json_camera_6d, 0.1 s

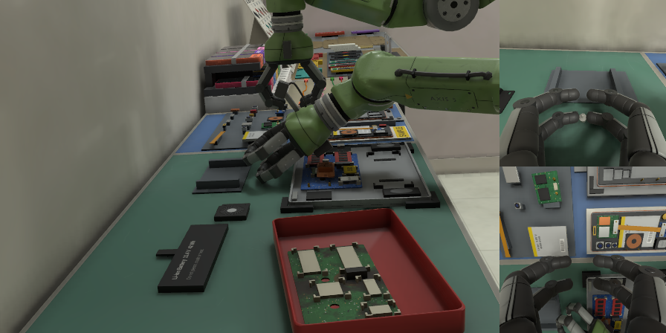R 84 -113 1216, 8 95 29, 99 -4 -14, 28, tips 19 -22 131, 18 22 131, -18 22 131, -18 -22 130. L 1 2 1053, -80 55 26, 11 -29 95, 9, tips 18 12 131, 18 -12 131, -18 -12 131, -18 13 131. Base. Camera 324, -8 -95 -29
{"right": {"position": [0.084, -0.113, 1.216], "rotation": [0.118, -0.298, 0.947, 0.989, -0.045, -0.138], "gripper": 0.028, "thumb": [0.019, -0.022, 0.131], "index": [0.018, 0.022, 0.131], "middle": [-0.018, 0.022, 0.131], "ring": [-0.018, -0.022, 0.130]}, "left": {"position": [0.001, 0.002, 1.053], "rotation": [-0.595, -0.785, -0.172, 0.113, -0.293, 0.949], "gripper": 0.009, "thumb": [0.018, 0.012, 0.131], "index": [0.018, -0.012, 0.131], "middle": [-0.018, -0.012, 0.131], "ring": [-0.018, 0.013, 0.131]}, "base": [0.000, 0.000, 0.000]}

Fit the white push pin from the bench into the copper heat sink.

{"right": {"position": [0.084, -0.113, 1.216], "rotation": [0.118, -0.299, 0.947, 0.989, -0.045, -0.138], "gripper": 0.027, "thumb": [0.019, -0.022, 0.131], "index": [0.018, 0.022, 0.130], "middle": [-0.018, 0.022, 0.131], "ring": [-0.018, -0.022, 0.130]}, "left": {"position": [0.001, 0.003, 1.053], "rotation": [-0.595, -0.785, -0.171, 0.113, -0.293, 0.950], "gripper": 0.002, "thumb": [0.018, 0.010, 0.131], "index": [0.018, -0.007, 0.131], "middle": [-0.018, -0.011, 0.131], "ring": [-0.018, 0.012, 0.131]}, "base": [0.000, 0.000, 0.000]}
